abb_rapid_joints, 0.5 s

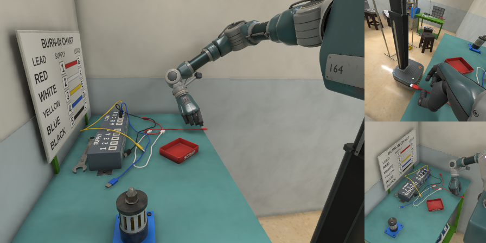R joints 65 80 -99 84 126 -82 -96, 295 -406 848, -40 -3 -91, -8 100 0, 13, tips 17 27 107, 18 67 108, 6 43 74, -10 41 66, -22 39 60. Torso joints 737. Base. Camera 516 367 1194, -17 -91 -39, -98 17 4
MoveAbsJ [64.7,80.4,-98.8,83.8,126.1,-82.0,-96.3], vmax, fine, tool0;
g_MoveTo 13.3;
Set_thumb [17.4,26.7,106.6];
Set_index [17.8,66.7,107.6];
Set_middle [6.5,43.4,73.8];
Set_ring [-10.2,40.7,66.2];
Set_little [-21.6,38.7,59.5];
Set_torso [737.2];
Set_base [0.0,0.0,0.0];

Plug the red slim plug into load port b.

MoveAbsJ [64.1,79.8,-98.9,83.0,126.2,-82.3,-97.6], vmax, fine, tool0;
g_MoveTo 11.4;
Set_thumb [17.4,28.7,105.6];
Set_index [17.8,64.7,106.6];
Set_middle [6.5,43.5,73.7];
Set_ring [-10.2,40.7,66.3];
Set_little [-21.3,38.6,59.5];
